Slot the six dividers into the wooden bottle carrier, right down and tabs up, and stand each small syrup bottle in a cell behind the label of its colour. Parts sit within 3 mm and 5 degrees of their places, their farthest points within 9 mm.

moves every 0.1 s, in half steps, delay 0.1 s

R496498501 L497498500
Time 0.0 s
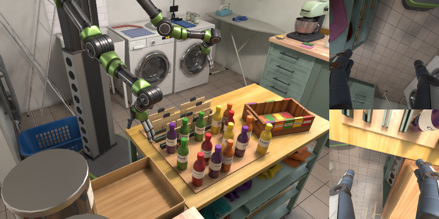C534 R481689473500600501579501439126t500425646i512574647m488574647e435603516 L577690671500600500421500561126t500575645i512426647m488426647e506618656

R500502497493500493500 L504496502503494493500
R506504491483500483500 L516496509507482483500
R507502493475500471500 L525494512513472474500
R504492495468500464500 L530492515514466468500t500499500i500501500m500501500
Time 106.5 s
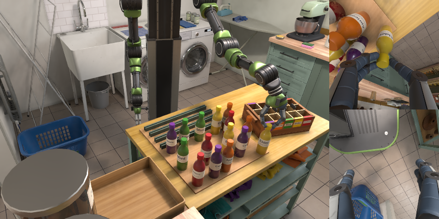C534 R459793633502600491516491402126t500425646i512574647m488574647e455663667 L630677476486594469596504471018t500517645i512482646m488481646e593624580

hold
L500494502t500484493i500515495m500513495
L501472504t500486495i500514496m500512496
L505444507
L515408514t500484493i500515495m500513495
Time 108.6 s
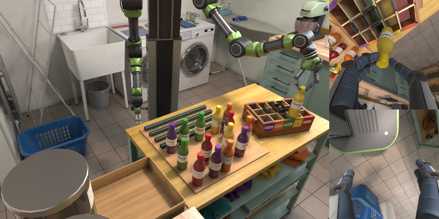C534 R459793633501600491516491402126t500425646i512574647m488574647e455663667 L682652521485595472595507471017t500516644i512483647m488482646e618630600

L523500526
L506494512
hold
hold
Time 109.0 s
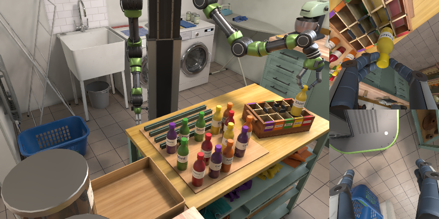C534 R459793633501600491516491402126t500425646i512574647m488574647e455663667 L687653525485595473595507471017t500516644i512483647m488482646e621630603

hold
hold
hold
L495490503
R498500502
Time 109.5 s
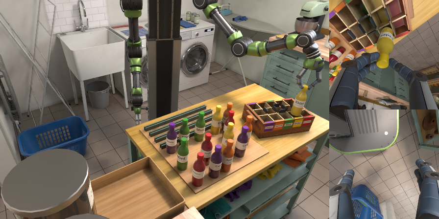C534 R459793633501600491516491402126t500425646i512574647m488574647e455663667 L687653525485595473595507471017t500516644i512483647m488482646e621630603

hold
hold
hold
L495496503
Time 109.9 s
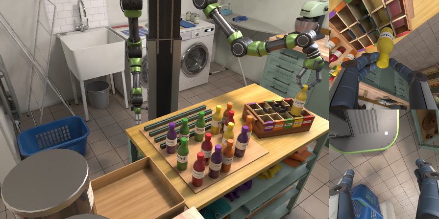C534 R459793633501600491516491402126t500425646i512574647m488574647e455663667 L686653525485595473595507471017t500516644i512483647m488482646e621630603

L493500503
L493516503
L495534503
L495564503
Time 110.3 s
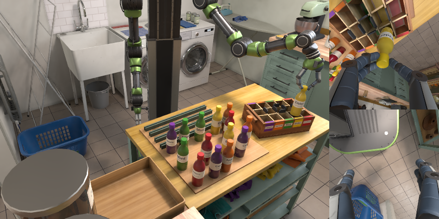C534 R459793633501600491516491402126t500425646i512574647m488574647e455663667 L686654525485595473595506471017t500516644i512483647m488482646e620631603

L497586503
L497594503
L497590503t500480491m500518492
L495570503
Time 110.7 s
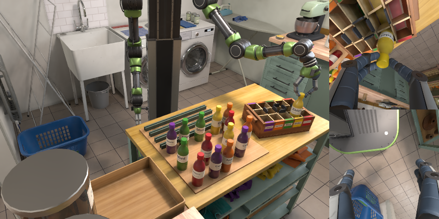C534 R459793633501600491516491402126t500425646i512574647m488574647e455663667 L686666525485595473595507471017t500516644i512483647m488482646e618635605

L495550503t500485493i500515494m500514494
L495528503t500495498i500505498m500505498
Lt500501500i500499500m500499500
Lt500502500i500498500m500498500
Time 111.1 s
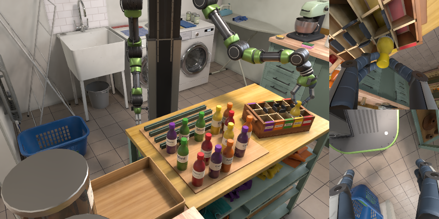C534 R459793633501600491516491402126t500425646i512574647m488574647e455663667 L686677525485595473595506471018t500517644i512483647m488482646e617637606

Lt500503500i500497500m500497500
Lt500503500i500496500m500496500
Lt500506500i500494500m500496500
Lt500505501i500496500
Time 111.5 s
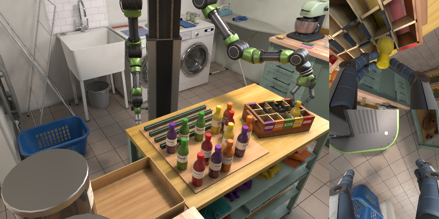C534 R459793633501600491516491402126t500425646i512574647m488574647e455663667 L686677525485595473595507471025t500521645i512479647m488478646e617637606

hold
hold
hold
hold
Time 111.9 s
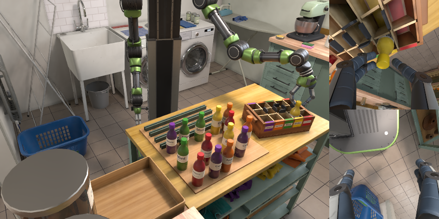C534 R459793633501600491516491402126t500425646i512574647m488574647e455663667 L686677525485595473595507471033t500525646i512475647m488476646e617637606

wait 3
L498496500
hold
L498498500
hold
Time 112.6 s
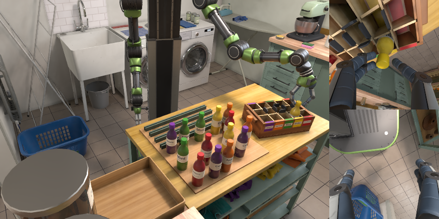C534 R459793633501600491516491402126t500425646i512574647m488574647e455663667 L686677525485595473595507471033t500526646i512475647m488476646e617637606

hold
L492468500
L481444494502500498500t500502500i500498500m500498500
L446434478507500497500
L407446459511500496500i500499500
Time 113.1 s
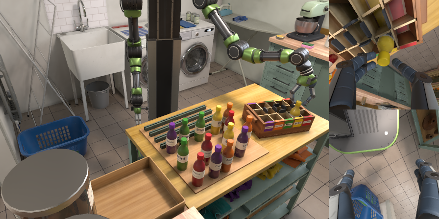C534 R459793633501600491516491402126t500425646i512574647m488574647e455663667 L685674525485595473596506471034t500526646i512475647m488475646e617636606

L375464444513500495500
L361476436515500495500
L357486433516500493500
L357490433516500493500
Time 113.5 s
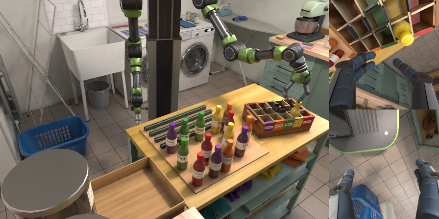C534 R459793633501600491516491402126t500425646i512574647m488574647e455663667 L670668517488597479596506471037t500527646i512474647m488474646e610637600

L355494433515500495500
L355496433515500495500
L355496433515500495500
L355498435516500493500
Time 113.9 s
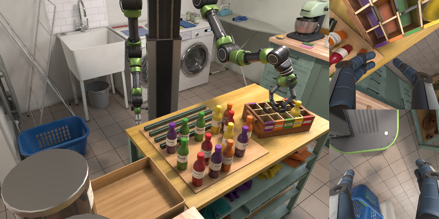C534 R459793633501600491516491402126t500425646i512574647m488574647e455663667 L648667507491599487596505472037t500527646i512474647m488474646e599636593

L355498435516502493500
L359500436515502495500
L371506443513500495500
L394510452511500496500
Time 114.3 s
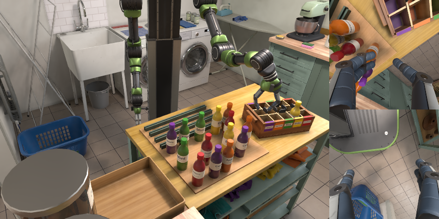C534 R459793633502600491516491402126t500425646i512574647m488574647e455663667 L626667496494600496596505472037t500527646i512474647m488474646e588632584

L429508470
L462504485
hold
hold
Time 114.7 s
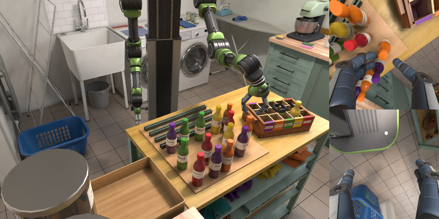C534 R459793633502600491516491402126t500425646i512574647m488574647e455663667 L612668490496600501596504472037t500527646i512474647m488474646e582626579

hold
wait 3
L502500502
hold
hold
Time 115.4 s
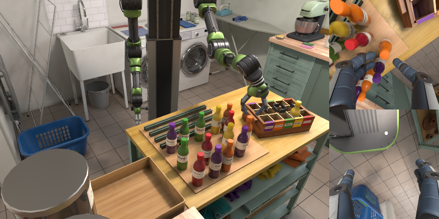C534 R459793633502600491516491402126t500425646i512574647m488574647e455663667 L612668490496600501596504472037t500527646i512474647m488474646e582626579

hold
hold
L500514502
L499530504500500498500t500495500i500505500m500503500
L499544504m500504500
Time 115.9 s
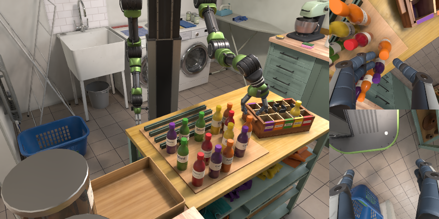C534 R459793633502600491516491402126t500425646i512574647m488574647e455663667 L612669490496600501596504472037t500527646i512474647m488474646e582626579

L499548504t500495500i500505500m500504500
L499538504t500495500i500506500m500504500
L500522502500500500500t500495500i500505500m500504500
Lt500495500i500506500m500504501
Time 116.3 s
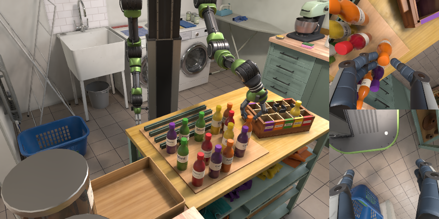C534 R459793633502600491516491402126t500425646i512574647m488574647e455663667 L612676490496600501596504472026t500521646i512480647m488478646e582627579

L500500502t500499500i500503500m500504501
Li500500499m500505500
Li500500499m500506499
Lt500494498i500505498m500504498
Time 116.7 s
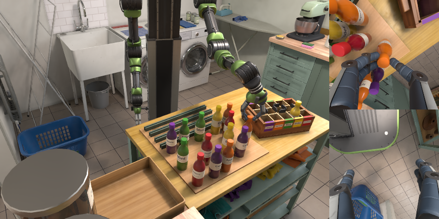C534 R459793633502600491516491402126t500425646i512574647m488574647e455663667 L612677490496600501596504472021t500520646i512482647m488482647e582627579

Lt500485494i500512496m500510496
L500494502t500481492i500516495m500513495
L502470502
L505442505
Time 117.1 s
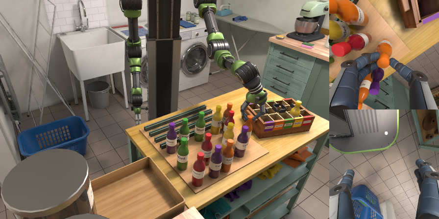C534 R459793633502600491516491402126t500425646i512574647m488574647e455663667 L612677490496600501596504472018t500518645i512483646m488483646e582627579

L518404512t500481492i500517494m500515495
L530378521t500479490i500519492m500517493
L553370536500500502500t500476489i500521491m500518492
L575384550i500520491
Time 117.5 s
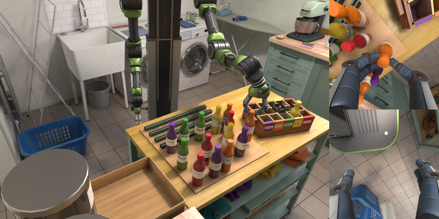C534 R459793633501600491516491402126t500425646i512574647m488574647e455663667 L614667491496600501596504472017t500518645i512483647m488484647e583627579

L597410563
L610440569502500502500t500477489
L618464576
L622478578502500502500
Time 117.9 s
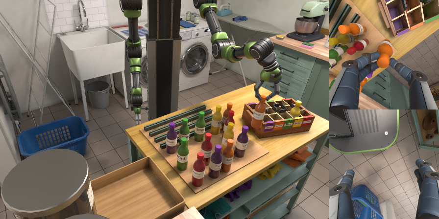C534 R459793633502600491516491402126t500425646i512574647m488574647e455663667 L627652499495600501596505472017t500517645i512483647m488484647e590627581

L622488578
L620492578
L605500571502500502500
L587506558
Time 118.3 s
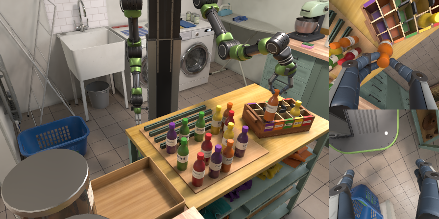C534 R459793633501600491516491402126t500425646i512574647m488574647e455663667 L647651511494600502596506472017t500517645i512483647m488484647e600629587

L555504539
L528498521
hold
hold
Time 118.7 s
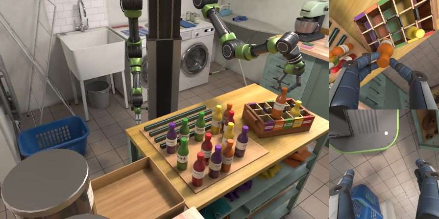C534 R459793633501600491516491402126t500425646i512574647m488574647e455663667 L658653518493600503596508472017t500517645i512483647m488484647e605630590

hold
L497492503
L497492503
L495492505
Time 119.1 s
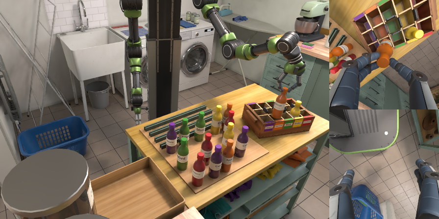C534 R459793633501600491516491402126t500425646i512574647m488574647e455663667 L658653518493600503596508472017t500517645i512483647m488484647e606630590

hold
hold
hold
hold
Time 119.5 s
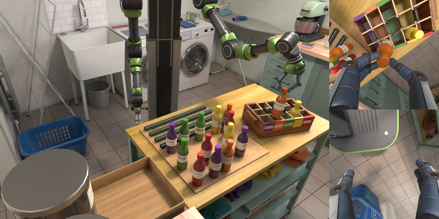C534 R459793633501600491516491402126t500425646i512574647m488574647e455663667 L658653518493600503596508472017t500517645i512483647m488484647e605630591

L496492501
L494496501500500498500
L494512501
L496532501
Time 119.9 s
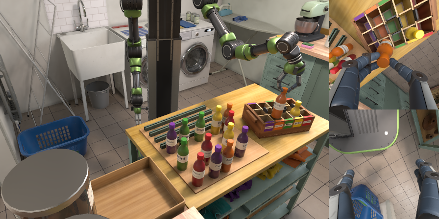C534 R459793633501600491516491402126t500425646i512574647m488574647e455663667 L658653518493600503596508472017t500517645i512483647m488484647e605630590

L496562501
L498586502
L497596503
L497590503
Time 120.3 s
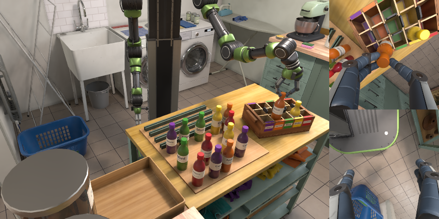C534 R459793633501600491516491402126t500425646i512574647m488574647e455663667 L658662518494600503596507472017t500517645i512483647m488484647e604633592

L497568503498500500500
L497550503t500483493i500516494m500514495
L495528503t500494498i500506498m500505498
Lt500501500i500499500m500499500
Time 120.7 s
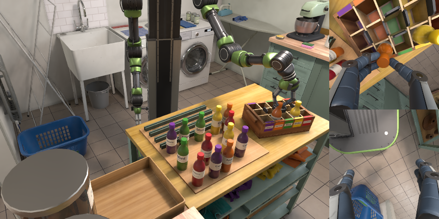C534 R459793633501600491516491402126t500425646i512574647m488574647e455663667 L658675518493600503596507472017t500517645i512483647m488484647e602637595

Lt500502500i500498500m500498500
Lt500503500i500497500m500497500
Lt500503500i500496500m500496500
Lt500506500i500494500m500493500
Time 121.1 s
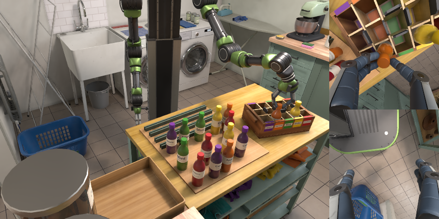C534 R459793633502600491516491402126t500425646i512574647m488574647e455663667 L658676518494600502596507472023t500521645i512481647m488482647e602637595

Lt500506500m500495500
Lt500503500
hold
Lt500499500
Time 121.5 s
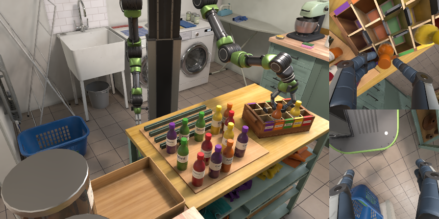C534 R459793633501600491516491402126t500425646i512574647m488574647e455663667 L657677518494600502596507472034t500527645i512475647m488476647e602637595

hold
Lt500499500
hold
hold
hold
hold
L500496500
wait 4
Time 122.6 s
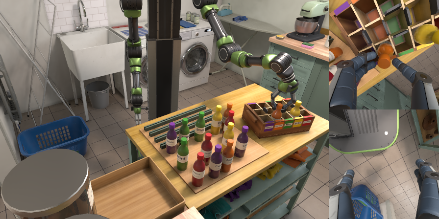C534 R459793633501600491516491402126t500425646i512574647m488574647e455663667 L658677518494600502596507472033t500526645i512475647m488476647e602637595

L496468501
L487440501500504498500t500502500i500498499m500498499
L456422503500516498500
L419424505500528498500m500498500
L382446504500540500500
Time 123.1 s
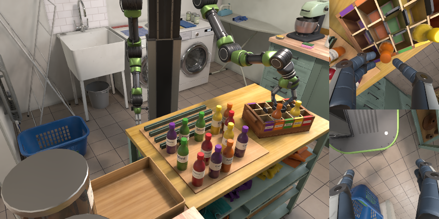C534 R459793633501600491516491402126t500425646i512574647m488574647e455663667 L656670517494600502595506470036t500527645i512474646m488475646e602636594

L362468504498548500500
L351486506498552500500
L349496505498552500500
L347500505500554500500
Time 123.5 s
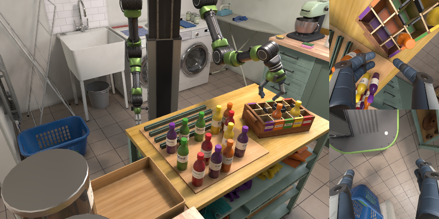C534 R459793633501600491516491402126t500425646i512574647m488574647e455663667 L637664518496600503586505449037t500528645i512473646m488473647e593643597

L347502505500554500500
L347506505500554500500
L351510506498552500500
L370520504498546500500
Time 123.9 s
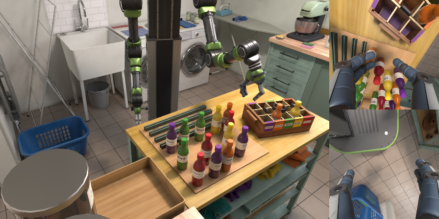C534 R459793633502600491516491402126t500425646i512574647m488574647e455663667 L614664518497600504568504427037t500528645i512473646m488473647e583650602

L394528505498538500500
L432526503
L465516502500512502500
hold
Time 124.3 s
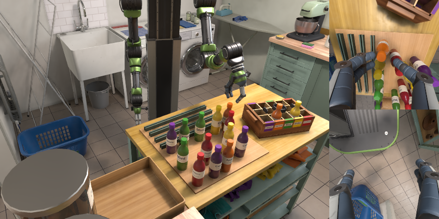C534 R459793633502600491516491402126t500425646i512574647m488574647e455663667 L596668519499600503550503413037t500528645i512473646m488473647e575654606

hold
hold
hold
L499514504
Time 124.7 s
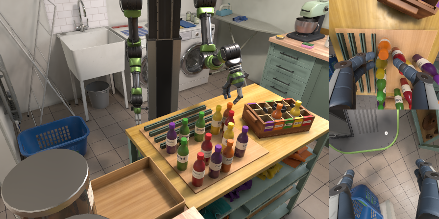C534 R459793633502600491516491402126t500425646i512574647m488574647e455663667 L594669519498600503548504413037t500528645i512473646m488473647e575654607

L501530504t500496500i500503500m500504500
L501546504t500495500i500504500m500505500
L501548504t500495500i500504500m500505500
L499538504t500495500i500504500m500505500
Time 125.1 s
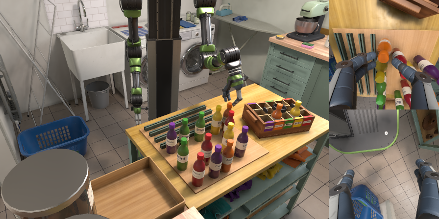C534 R459793633502600491516491402126t500425646i512574647m488574647e455663667 L594673519498600503548504413030t500524645i512476646m488477647e575655608

Lt500495500i500504500m500505500
Lt500495500i500504500m500505500
Lt500498500i500504500m500505500
L500500502t500501500i500504500m500505500
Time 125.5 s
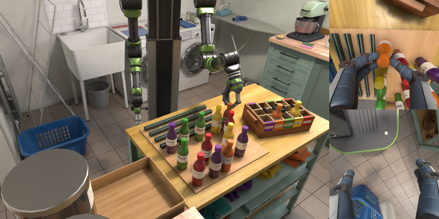C534 R459793633502600491516491402126t500425646i512574647m488574647e455663667 L594677519498600503548504413021t500519646i512481646m488482647e575656610

Li500504501m500500499
Lt500495499i500502500m500503499
Lt500485495i500508497m500510497
L500496500t500477490i500515494m500517494
L502472502t500481492i500513495m500514495
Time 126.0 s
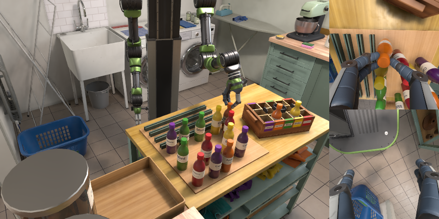C534 R459793633502600491516491402126t500425646i512574647m488574647e455663667 L594677519498600503548504413018t500518645i512483647m488484647e575656610

L505442503t500484493i500512495
L513402505500498500500t500483492i500513494m500515494
L525372508500494500500t500480491i500515493m500517493
L546358512500488500500t500478490i500517493m500518492
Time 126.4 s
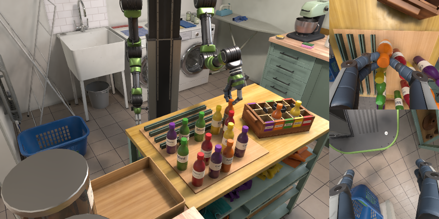C534 R459793633501600491516491402126t500425646i512574647m488574647e455663667 L595669519498600504549504413017t500518645i512483646m488484647e575655608

L568366517500482500500m500519492
L591388522502476500500
L613414527502472500500i500518492
L626440530502468500500
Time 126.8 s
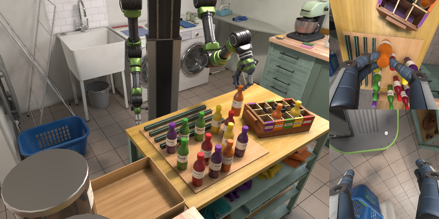C534 R459793633502600491516491402126t500425646i512574647m488574647e455663667 L606651521497600504557505418017t500517645i512483646m488484647e580649600

L636460534502466500500
L640474535502466500500
L642484536502464500500
L640490533502464500500
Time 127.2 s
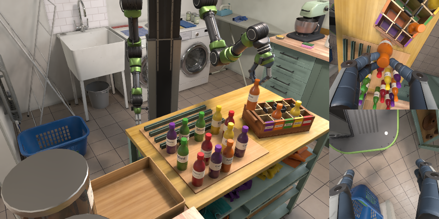C534 R459793633501600491516491402126t500425646i512574647m488574647e455663667 L627645526496600504571506429017t500517645i512483646m488484647e590644597

L638496533502464500500
L623500529502470500500
L601504527500474500500
L564502518
